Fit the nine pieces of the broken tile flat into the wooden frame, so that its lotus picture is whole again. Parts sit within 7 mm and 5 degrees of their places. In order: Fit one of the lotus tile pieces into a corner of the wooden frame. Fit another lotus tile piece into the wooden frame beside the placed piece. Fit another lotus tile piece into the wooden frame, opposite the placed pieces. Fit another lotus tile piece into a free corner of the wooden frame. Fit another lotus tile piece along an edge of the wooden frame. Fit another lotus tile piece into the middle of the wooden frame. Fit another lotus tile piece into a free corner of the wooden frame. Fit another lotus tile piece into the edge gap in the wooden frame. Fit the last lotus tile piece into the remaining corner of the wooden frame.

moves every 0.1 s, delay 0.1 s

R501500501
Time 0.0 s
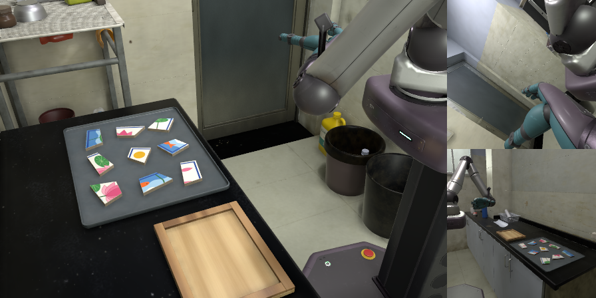C534 R545571463462499592592496538096t515488623i521606624m504606625r487607622l472604602e583502390

B502496500
B508486500
B517473500
B524460500
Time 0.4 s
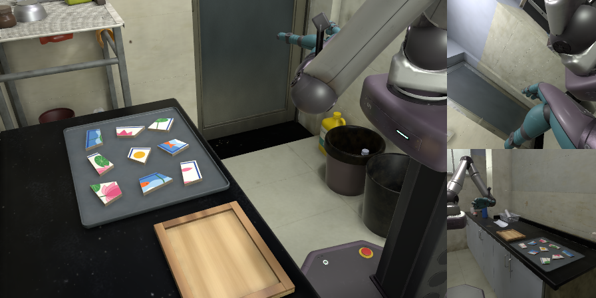C534 R539571469462498592592496538096t515488623i521606624m504606625r487607622l472604602e579502394

B529452500
B530449501
B529452501
B525458500
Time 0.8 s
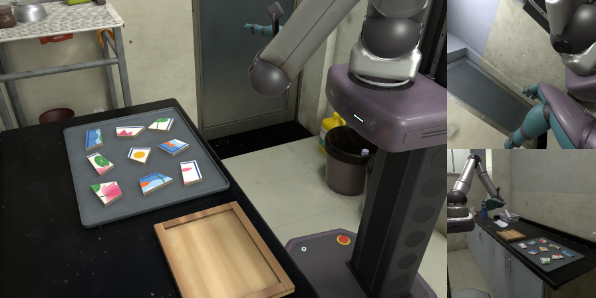C534 R523571484462499592592496538096t515488623i521606624m504606625r487607622l472604602e561502410

B519468500
R502499500 B512481500
hold
hold
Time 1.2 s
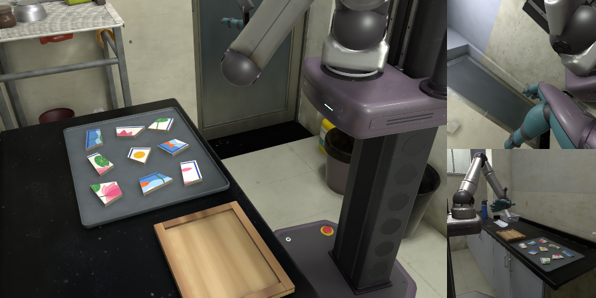C534 R515571492462499592592496538096t515488623i521606624m504606625r487607622l472604602e553502418

hold
hold
hold
hold
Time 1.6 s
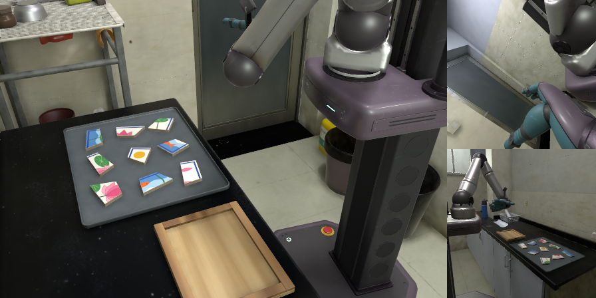C534 R516571491462498592592496538096t515488623i521606624m504606625r487607622l472604602e554502417

hold
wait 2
R501503502498500501500
R503510503495501504500
R506520503491503508500
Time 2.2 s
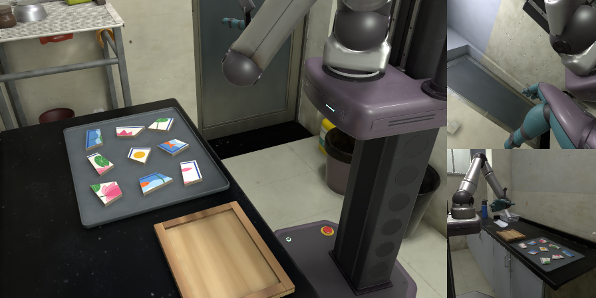C534 R516572491462500593593498538096t515488623i521606624m504606625r487607622l472604602e554502418

R509530503487506513500
R511541501483508518500
R513551497479512523500e487496510
R515560491476515528500e486495513
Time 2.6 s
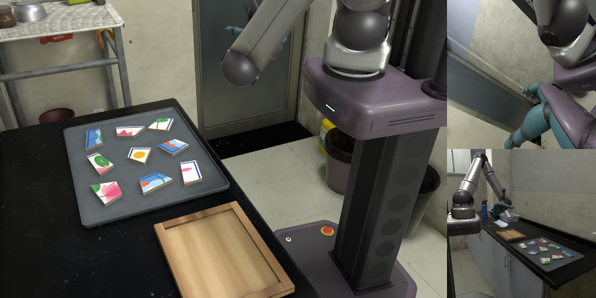C534 R518582492467507594594516531096t515488623i521606624m504606625r487607622l472604602e551502419

R515566483473521534500e484494516
R513571474472527539500e484494516
R509572463471534543500e483494518
R501571452471540546500e483493520
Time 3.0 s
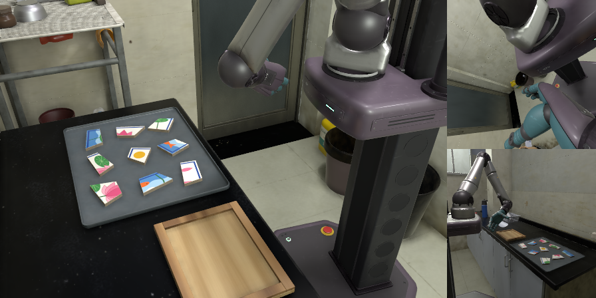C534 R524605486484526595583556499096t515488623i521606624m504606625r487607622l472604602e545501423

R491567443472548548500e483493523
R478559436472555549500e483493525
R465549434473562550500e483493526
R451536436475568549500e484492527
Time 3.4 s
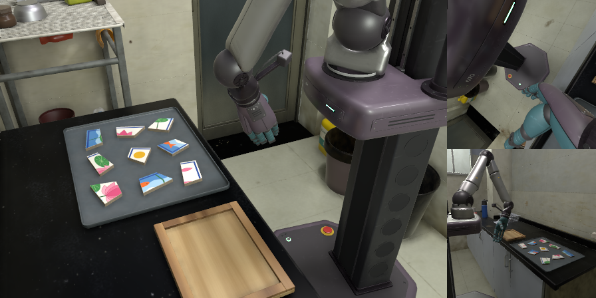C534 R522628466513553584527580446096t515488623i521606624m504606625r487607622l472604602e540499430

R438523445476573547500
R430512458477576544500
R427503475479578541500
R430496493481577537500
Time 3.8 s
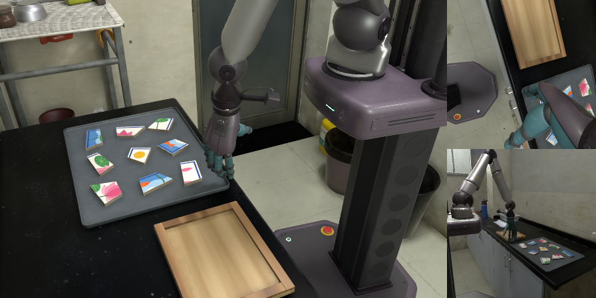C534 R499638445531587539429548449096t515488623i521606624m504606625r487607622l472604602e535498438

R435490510483576534500
R443486525484573531500
R452483536486570529500e486499527
R463482544489565527500e488500525
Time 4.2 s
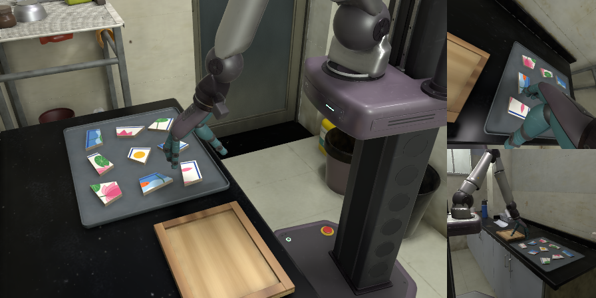C534 R481635447516599505402516511096t515488623i521606624m504606625r487607622l472604602e529497447

R474482549492559525500e490500521
R484483550494553522500e491501519
R492484547496547520500e492500516
R498486542497540517500e493500514
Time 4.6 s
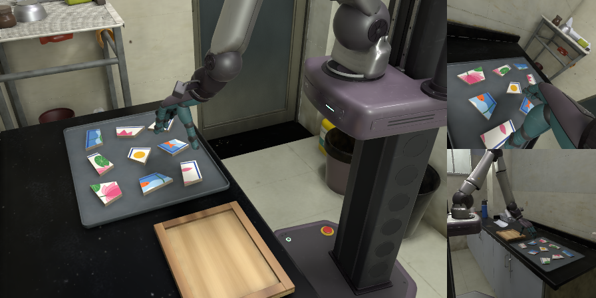C534 R470630462487599493429495571096t515488623i521606624m504606625r487607622l472604602e527497453

R503488535498532513500e495501511
R505491527499524510500e496500509
R504493519500517507500e498501506
R503496511
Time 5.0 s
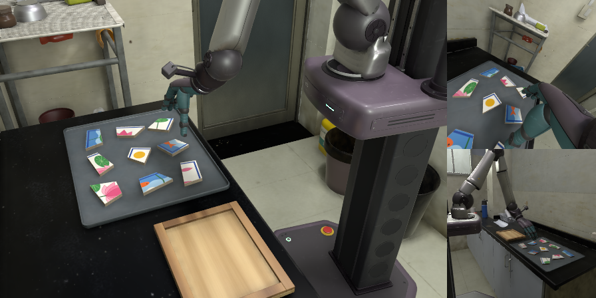C534 R470626474470595499461488591096t515488623i521606624m504606625r487607622l472604602e525497457

hold
hold
R501499501500501500500
hold
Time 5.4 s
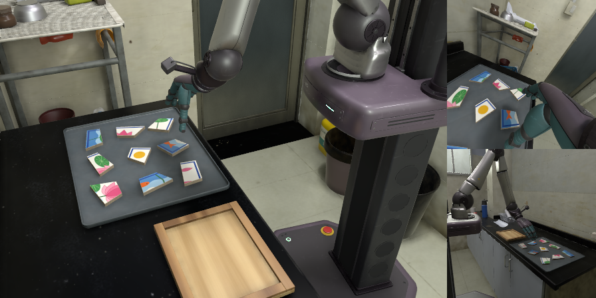C534 R471625476468595501466487593096t515488623i521606624m504606625r487607622l472604602e525497457

hold
hold
Ri499500500m500493500r500499500
Ri497500500m500467494r500480501l501492504
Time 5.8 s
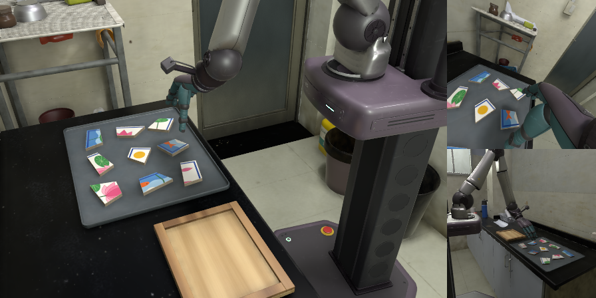C534 R471625476468595502467487594096t515488623i521606624m504605625r487607622l472604602e525497457

Ri495500500m501444473r501448487l503463506
Ri495500500m502448457r502437457l507439486
Rm502471460r502457447l506445457
Rm501491477r502485460l505473453
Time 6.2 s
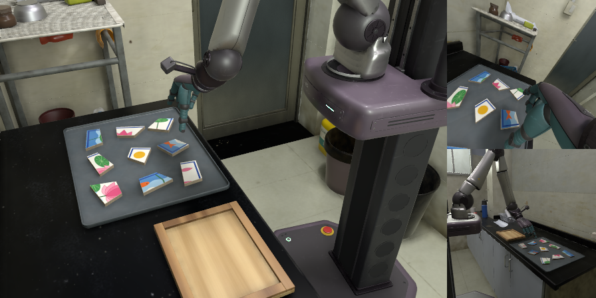C534 R471625476468595502467487593072t515488623i516605624m506545586r489541584l478543590e525497457

Rm501497491r501498486
Rm500500494r500500498l500501491
Rr500500498l500500498
Rr500500498l500500499
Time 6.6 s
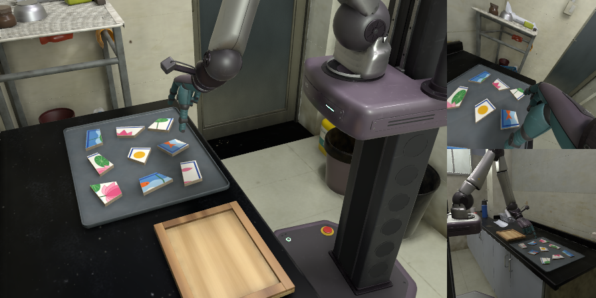C534 R471625476468595502467487593072t515488623i515605624m506544575r490540569l479539561e525497457

Rr500500498l500500499
Rr500500498
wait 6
R496503500501495499500t500508502i500486502
R490508499503488497500t500512501i500482498
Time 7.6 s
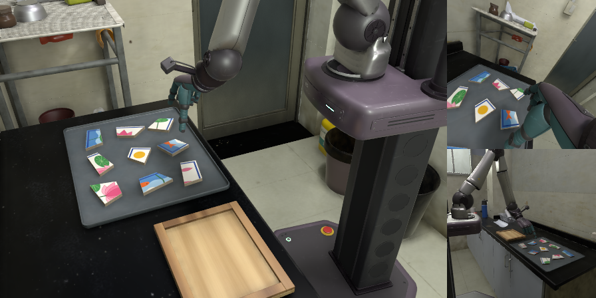C534 R470626475469595501464487593064t515491624i515598625m506544574r490540566l479539560e525497457

R478514497507474492500t500512501i500485496
R467520495510461488500t500510498i500494496
R458525494511450486500t500508494i500498496
R454528493510445485500t500505496
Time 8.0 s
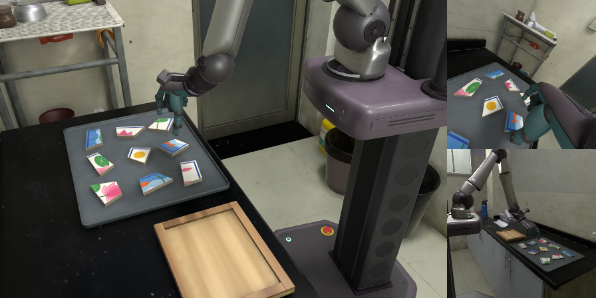C534 R461631474479598500433485573046t515504623i515587621m506544574r490540566l479539560e519502458

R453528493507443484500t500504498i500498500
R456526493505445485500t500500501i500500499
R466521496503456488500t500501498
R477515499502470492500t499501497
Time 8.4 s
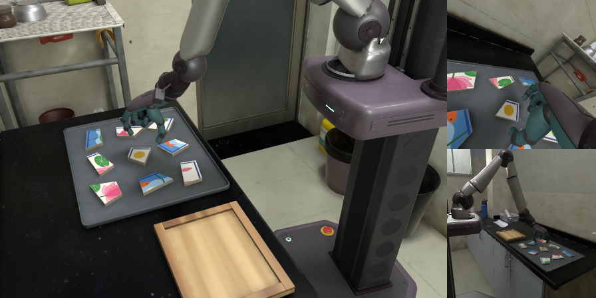C534 R447641471497600500402497520042t515507621i515585619m506544574r490540566l479539560e510508471

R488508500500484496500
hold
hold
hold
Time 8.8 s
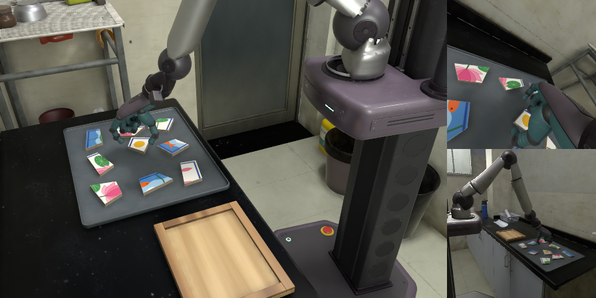C534 R444643471501600500400501506041t515508618i515586618m506544574r490540566l479539560e508511477

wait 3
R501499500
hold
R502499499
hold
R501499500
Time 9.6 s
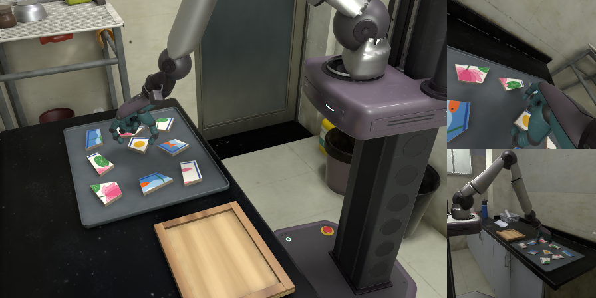C534 R444643471500600500400500506041t514508618i515586618m506544574r490540566l479539560e509511477

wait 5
R501499500
R501498501t501498503i500502504
R500497504
R499497509
R498497517t500499501
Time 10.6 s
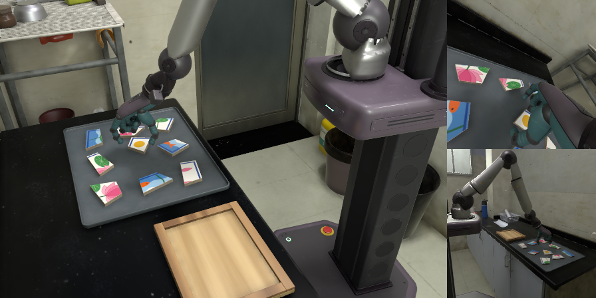C534 R444642471500600500400500506044t515506620i515588622m506544574r490540566l479539560e509510478

R497497524
R496498528
R495500529500500501500
R496501525
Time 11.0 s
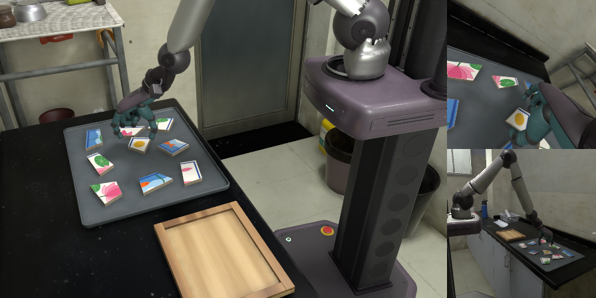C534 R442642480500600500400500506045t515506621i515588622m506544574r490540566l479539560e510511485

R497501518
R499501510
R500500505
hold
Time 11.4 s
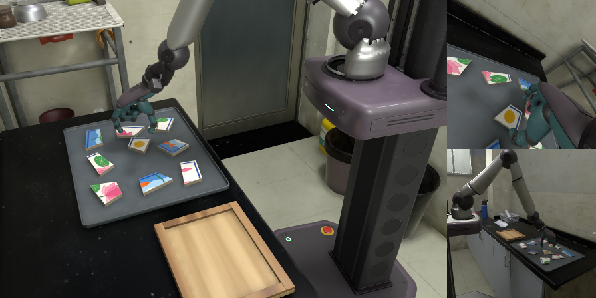C534 R442642485499600500400499506045t515506621i515588622m506544574r490540566l479539560e510512490

Rt499500500
hold
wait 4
R501505499
R502510499500501499500
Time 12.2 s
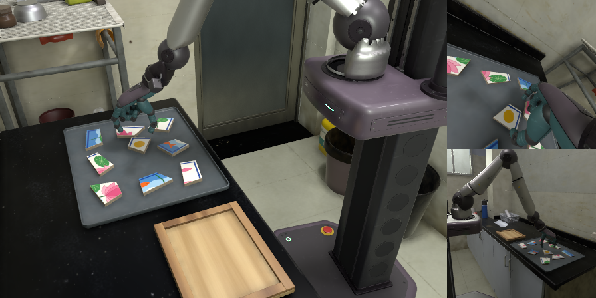C534 R441642485499600500400499506045t514506621i515588622m506544574r490540566l479539560e510512490

R502515499
R502516499
R502514499501501500500
R501512499
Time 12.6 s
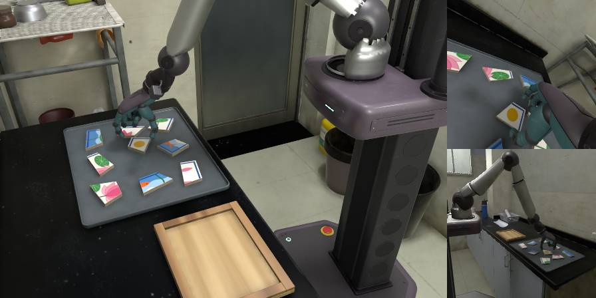C534 R442647485500600500400500507045t514506621i515588622m506544574r490540566l479539560e507516490

R501509500
R501509500
R501507501
R501507500
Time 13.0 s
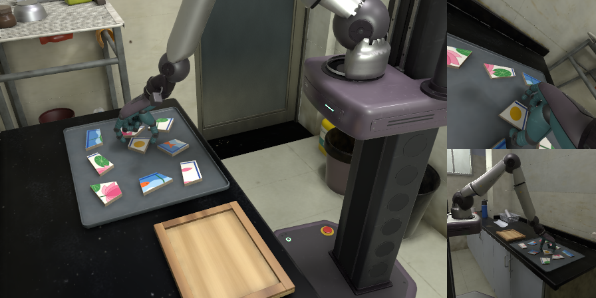C534 R442651484500600501400500508045t514506621i515588622m506544574r490540566l479539560e505518489

R501506500
R501505500
hold
hold
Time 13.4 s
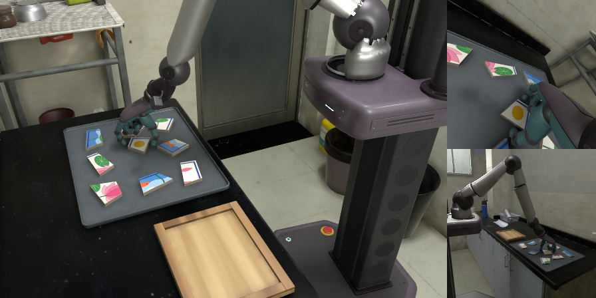C534 R442652484500600501400500508045t514506621i515587622m506544574r490540566l479539560e504519490

Ri500501500
hold
R501501500t499500500
hold
R501502500
R501505500i500502500
R501506500t499500500
hold
Rt499501499
hold
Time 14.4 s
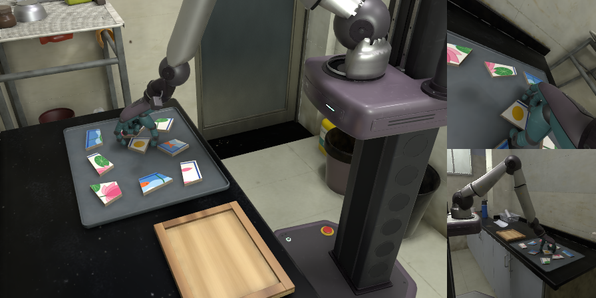C534 R442652484500600501400500508045t513505621i515587622m506544574r490540566l479539560e504520489

Rt499502499i500503500
Rt499503499
R502505501t499504500
R502501501t499504500
R502497501t501503499i500500497
